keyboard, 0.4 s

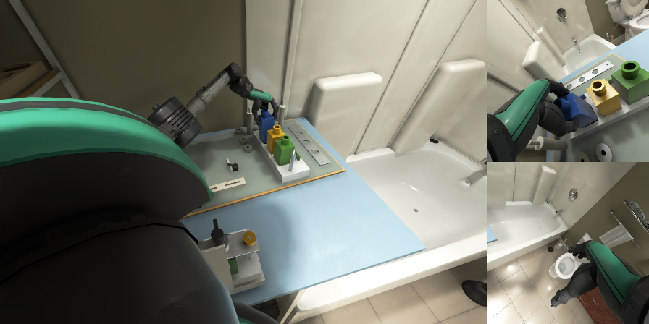R 584 45 -138, 0 100 0, 76 0 65, 96, tips 15 -12 123, 21 106 124, 4 106 125, -13 107 122, -28 104 102. L 79 416 686, 14 99 -6, -94 11 -32, 46, tips 15 -16 124, 24 -77 126, 7 -77 125, -11 -43 56, -22 -42 51. Base. Head 50 42. Camera 557, -2 69 73, 100 2 0

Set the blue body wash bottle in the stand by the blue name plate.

L> f3 w1 i1 j2 x15
